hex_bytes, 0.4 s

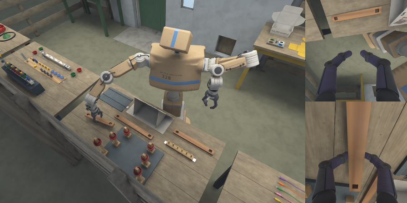R -528 1294 821, 0 100 0, 42 0 91, 33, tips 0 -24 145, 0 25 146. L 359 996 724, 4 100 -3, -75 5 66, 20, tips 0 19 146, 0 -18 147. Base. Camera 2200, -3 79 61, 100 4 0

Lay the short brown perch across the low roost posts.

7188547A882B7A780EDAC8008008008008008008067FB802800800800D57800800800800800800800800800
